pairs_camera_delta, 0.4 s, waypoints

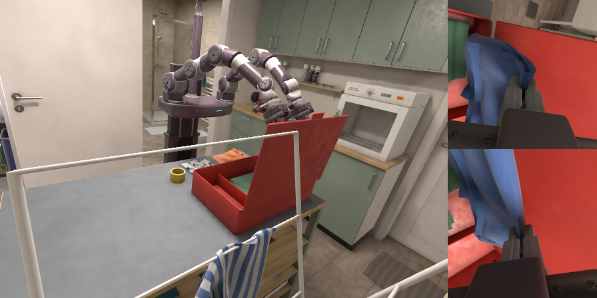R 242 -52 913, 30 94 -15, 55 -30 -78, 8. L 391 -81 1034, 38 92 -7, 59 -30 -75, 8. Base. Camera 1462, 13 -92 -38

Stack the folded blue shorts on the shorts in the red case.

R: position x=+13 y=+46 z=-5 rotation rx=-1.6 ry=+0.5 rz=-1.0 grip=-3 | L: position x=+12 y=+47 z=-5 rotation rx=-1.5 ry=+0.2 rz=-1.3 grip=-3
